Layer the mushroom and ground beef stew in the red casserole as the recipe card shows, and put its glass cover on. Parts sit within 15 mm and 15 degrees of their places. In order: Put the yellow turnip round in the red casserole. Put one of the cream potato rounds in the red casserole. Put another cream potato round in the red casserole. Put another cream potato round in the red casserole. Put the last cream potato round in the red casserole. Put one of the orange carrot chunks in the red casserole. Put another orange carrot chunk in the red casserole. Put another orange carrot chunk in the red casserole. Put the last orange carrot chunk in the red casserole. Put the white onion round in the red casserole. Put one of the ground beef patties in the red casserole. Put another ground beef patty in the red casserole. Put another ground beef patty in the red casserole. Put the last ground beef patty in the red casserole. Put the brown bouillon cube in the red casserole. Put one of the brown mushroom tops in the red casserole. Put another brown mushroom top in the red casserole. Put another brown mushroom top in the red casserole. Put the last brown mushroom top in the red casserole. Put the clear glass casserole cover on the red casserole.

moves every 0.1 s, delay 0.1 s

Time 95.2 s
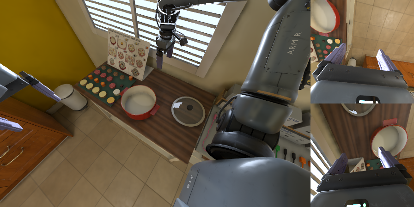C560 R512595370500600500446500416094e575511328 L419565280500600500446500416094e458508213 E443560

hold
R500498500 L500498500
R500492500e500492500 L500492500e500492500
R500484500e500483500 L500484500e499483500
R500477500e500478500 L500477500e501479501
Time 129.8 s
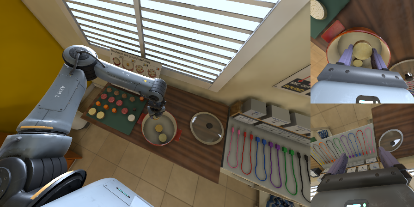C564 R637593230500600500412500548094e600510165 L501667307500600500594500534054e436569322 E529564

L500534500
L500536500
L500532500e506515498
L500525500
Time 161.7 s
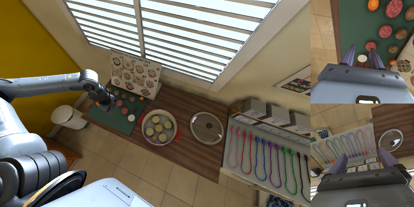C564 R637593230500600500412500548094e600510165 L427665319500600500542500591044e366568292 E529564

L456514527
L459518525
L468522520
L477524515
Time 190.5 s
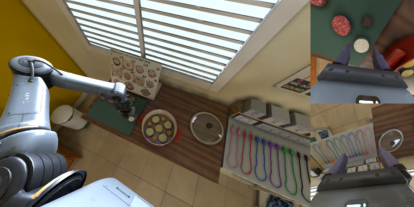C564 R637593230500600500412500548094e600510165 L455681310500600500599500485064e394571313 E529564

L499520500
L499516500
L500509500500500500482
L500504500
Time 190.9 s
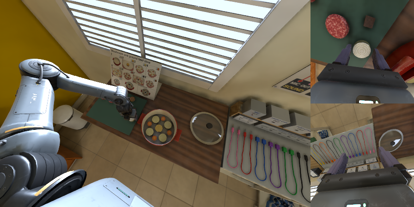C564 R637593230500600500412500548094e600510165 L455689310500600500599500485064e396575314 E529564

L500502500
hold
hold
hold
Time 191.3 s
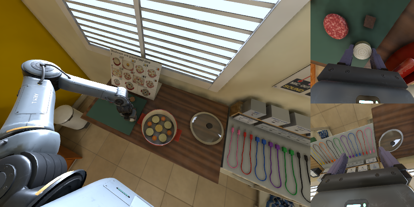C564 R637593230500600500412500548094e600510165 L455690310500600500599500485050e396576314 E529564

L500501500500500500494
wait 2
L500492500
L500481500
L502466500
L506455498e493478499
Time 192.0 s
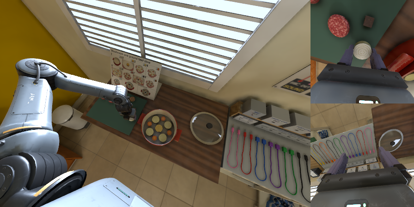C564 R637593230500600500412500548094e600510165 L455684310500600500599500485050e395574313 E529564

Re500500501 L516453495e505477503
L526458490e520479509
L538473485
L546487483
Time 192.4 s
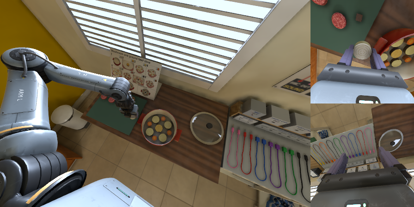C564 R637593230500600500412500548094e600510165 L464665307500600500599500485050e397565315 E529564

L550496481
L552499480
L552500480e559501507
L551501481e556500503
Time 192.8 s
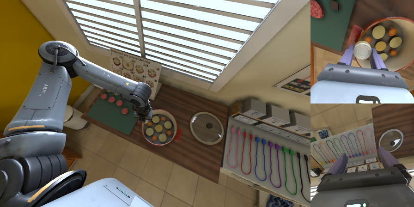C564 R637593230500600500412500548094e600510165 L486663298499600500599501485050e421564321 E529564

L545503484e549504499
L537505486e540506497
L524507490e525505498
L512508495
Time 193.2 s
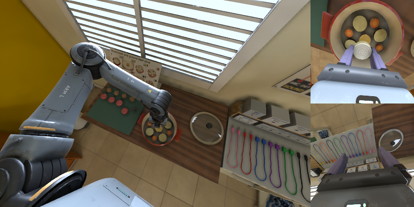C564 R637593230500600500412500548094e600510165 L505665291500600500599500485050e444566321 E529564

L504505499
hold
L500500500
hold
L500501500
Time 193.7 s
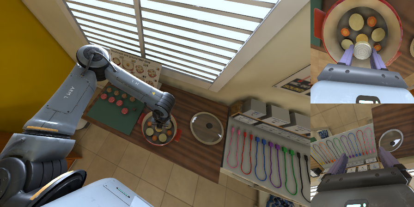C564 R637593230500600500412500548094e600510165 L507666291500600500599500485050e447567320 E529564

L500508500
L500517500
L500527500
L500533500
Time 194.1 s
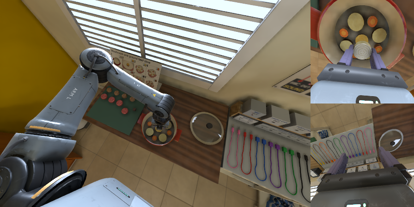C564 R637593230500600500412500548094e600510165 L507672291500600500599500485050e448570320 E529564

L500531499
L500525500
L499517501
L500510500500500499510
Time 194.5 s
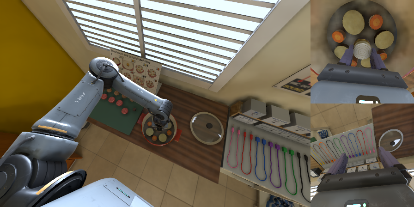C564 R637593230500600500412500548094e600510165 L507685291499600500599501485050e450578319 E529564

L500504500500500500508
hold
hold
hold
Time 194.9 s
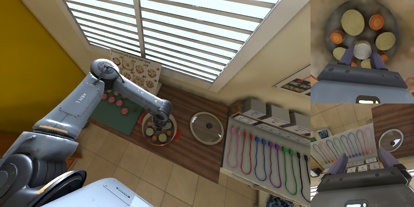C564 R637593230500600500412500548094e600510165 L507686291500600500599500485052e450580319 E529564

hold
hold
hold
L500492500
L500483500
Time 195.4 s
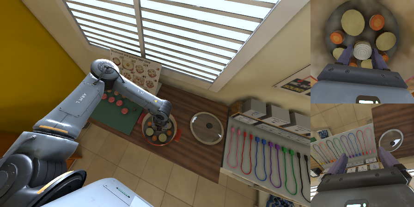C564 R637593230500600500412500548094e600510165 L506686291499600500599501485058e450580319 E529564

L500470500e497478503
L499460501
L494460504
L485467507500500500505
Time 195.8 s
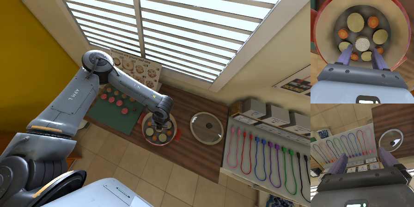C564 R637594230500600500412500548094e600510165 L506672291500600500599500485058e448572320 E529564

L472477514500498500500
L461487520500496500500
L455494523500494500500
L454498524500491500500e447496496
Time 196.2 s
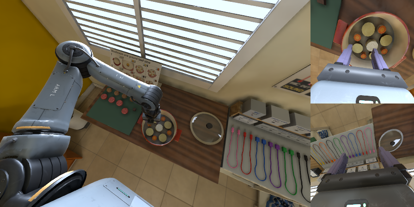C564 R637594230500600500412500548094e600510165 L492663298500600500599500489061e433565322 E529564

L454500524500491501500e449495493
L454501523499491501500e450499489
L455501523500491500500e449500486
L454502523500491500500
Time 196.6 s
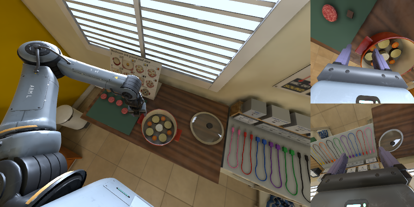C564 R637593230500600500412500548094e600510165 L472662309500600500600500503063e409562319 E529564

L455505523500491500500
L455511523500490500500
L458516522500491500500
L462522520500491501500
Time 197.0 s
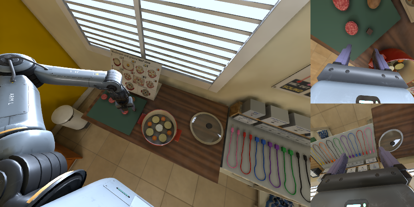C564 R637595230500600500412500548094e601511165 L452667319501600500598500518063e388566310 E529564

L472527514501491501500
L483529509501491500500
L492523505500492500500
L497514502500495500500
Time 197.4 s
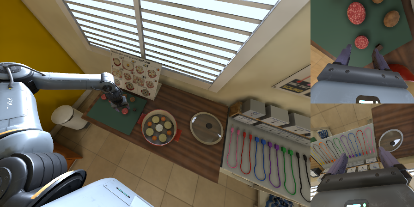C564 R637595230500600500412500548094e601511165 L441679325500600500595500531063e381571306 E529564

L500506500
L500502499501499500500
hold
L500500500500500500500
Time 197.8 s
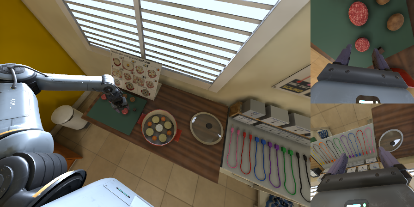C564 R637595230500600500412500548094e601511165 L440681325500600500594500534063e381572306 E529564

hold
L501505500
L501511500
L500516500
L500518500
